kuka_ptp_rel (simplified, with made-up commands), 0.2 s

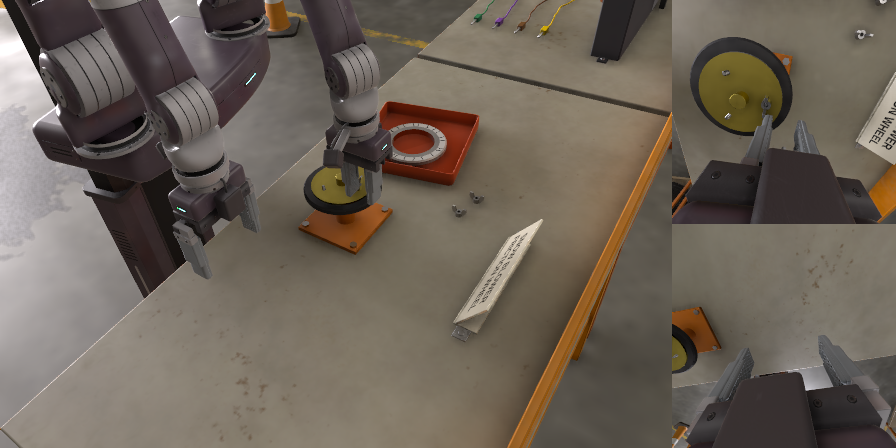R joints 20 -3 40 118 0 24 -9, 305 -281 182, 0 0 -100, -19 -98 0, 94. L joints -34 36 23 88 -1 33 113, 418 -49 123, 1 0 -100, 98 -20 1, 33. Torso joints 831. Base. Camera 724 -712 750, -35 63 -69, 91 40 -9

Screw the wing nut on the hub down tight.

R: PTP_REL {A1 -0.05, A2 0.06, A3 -0.01, A4 -0.06, A5 -0.02, A6 0.04, A7 0.06}
L: PTP_REL {A1 0.73, A2 -2.86, A3 1.78, A4 3.79, A5 0.01, A6 -2.71, A7 -0.72}
L: GRIP(33.8)
